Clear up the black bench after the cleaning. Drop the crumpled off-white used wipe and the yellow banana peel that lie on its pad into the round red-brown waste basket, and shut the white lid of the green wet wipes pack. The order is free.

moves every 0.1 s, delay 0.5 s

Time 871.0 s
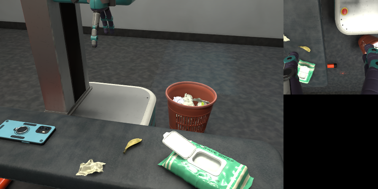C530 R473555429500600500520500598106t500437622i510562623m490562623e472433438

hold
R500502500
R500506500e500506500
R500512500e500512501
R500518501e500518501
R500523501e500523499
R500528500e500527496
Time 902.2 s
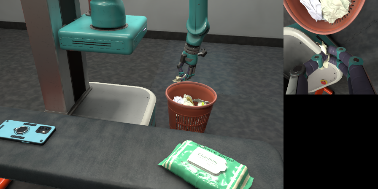C530 R547621491487598512559517421000t500489621i510501623m490501622e539501486

R511529521502498499500m500483490
R508519513
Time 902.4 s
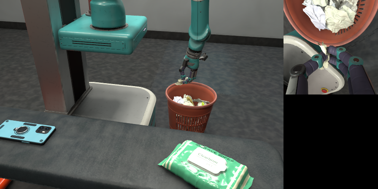C530 R550629499486598513561519423000t500489621i510501623m490501622e542509492

R505510507
R502504502t500520489i500484491m500485492
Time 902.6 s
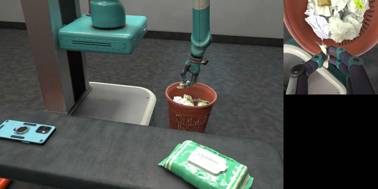C530 R553635504486598514561520424000t500489621i510501623m490501622e543514494

Rt500514493i500488494m500489495
Rt500510496i500492496m500493497
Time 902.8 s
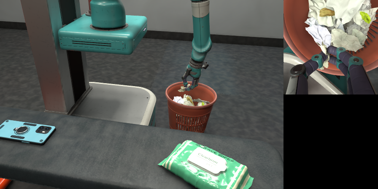C530 R555642509486598515563520425000t500489621i510501623m490501622e543522499

R501500500
hold
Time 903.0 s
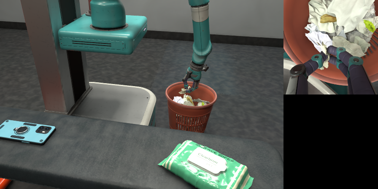C530 R556645512486598515563521425000t500489621i510501623m490501622e543527501

hold
hold
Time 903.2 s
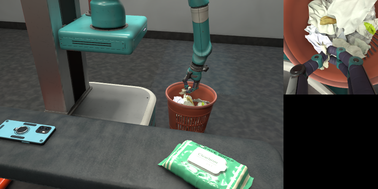C530 R557646512486598516563521425000t500489621i510501623m490500622e543528501

hold
hold
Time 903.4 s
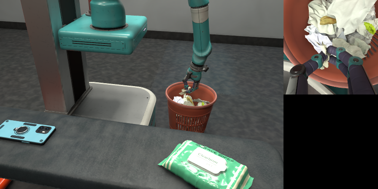C530 R557646512487598516563521425000t500489622i510501623m490500622e543528501

hold
hold
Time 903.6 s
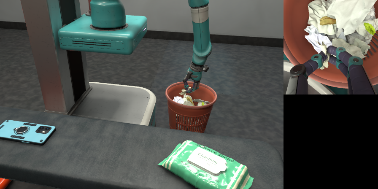C530 R557646512487598516563521425000t500488622i510501623m490500622e543528501

hold
hold
hold
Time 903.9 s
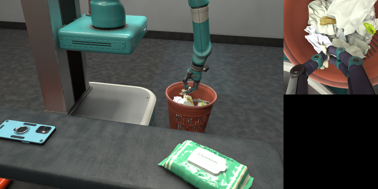C530 R557646512487598516563521425000t500488622i510501623m490500622e543528501

hold
R500499500t500510496i500493496
R500497500t500497502i500508503m500509503
R500495500t500469506i500535506m500536507
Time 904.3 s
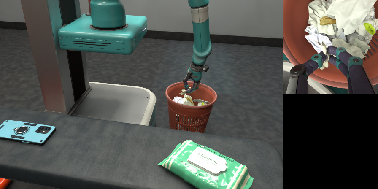C530 R557646512487598516563521425000t500488622i510501623m490500622e543528501

R500493500t500451502i500551504m500553504
R500488500t500457498i500550498m500551498
R500481500t500475495i500535494m500534494
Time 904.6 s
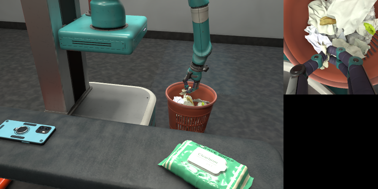C530 R557646512487598516563521425000t500488622i510501623m490500622e543528501

R500470500t500488496
R500460500
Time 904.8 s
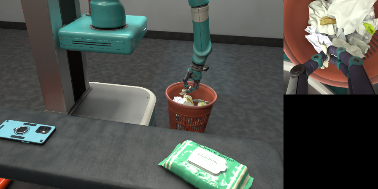C530 R557645512487598516563521425002t500487623i510504624m490504624e543528501

R500453500
R499452500
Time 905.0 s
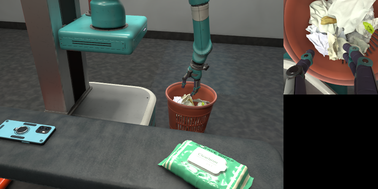C530 R557643512487598516563520425082t500448626i510544629m490545629e543525501

R499458500
R500466500
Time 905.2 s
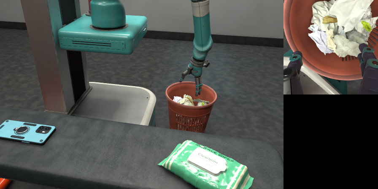C530 R557637512487598516563520425105t500440624i510559625m490559625e543519501

R500478500
R500488500
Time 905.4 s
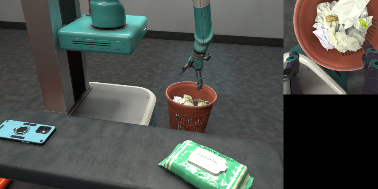C530 R557630512487598516563520425106t500437623i510562624m490561624e543515501

R500495500
hold
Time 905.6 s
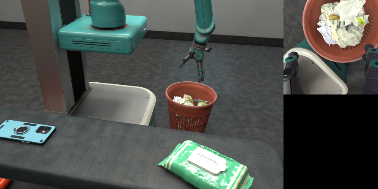C530 R557620512487598516563520425106t500436622i510562623m490562624e541505501

hold
hold
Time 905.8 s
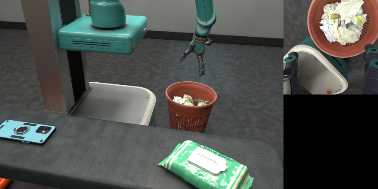C530 R557612512487598516563520425106t500436622i510562623m490562624e538497500

hold
hold
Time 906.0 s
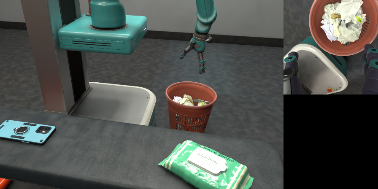C530 R557611512487598516563520425106t500436622i510562623m490562624e537496500

hold
hold
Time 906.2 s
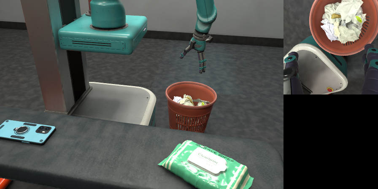C530 R557611512487598516563521425106t500436622i510562623m490562624e537496500

hold
hold
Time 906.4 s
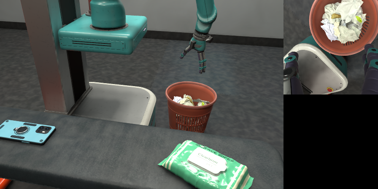C530 R557611512487598516563521425106t500436622i510562623m490562624e537496500

hold
hold
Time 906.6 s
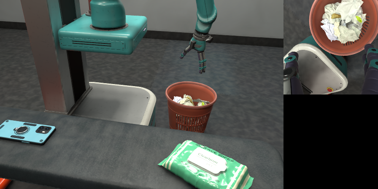C530 R557611512487598516563521425106t500436622i510562623m490562624e537496500

hold
hold
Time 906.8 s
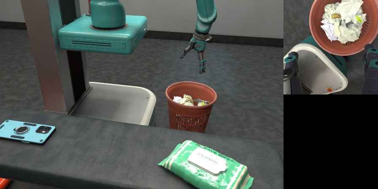C530 R557611512487598516563521425106t500436622i510562623m490562624e537496500

hold
hold
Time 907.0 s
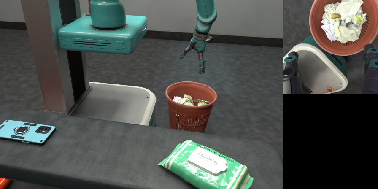C530 R557611512487598516563521425106t500436622i510562623m490562624e537496500

hold
hold
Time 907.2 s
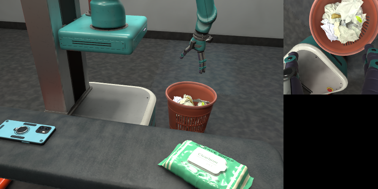C530 R557611512487598516563521425106t500436622i510562623m490562624e537496500

done
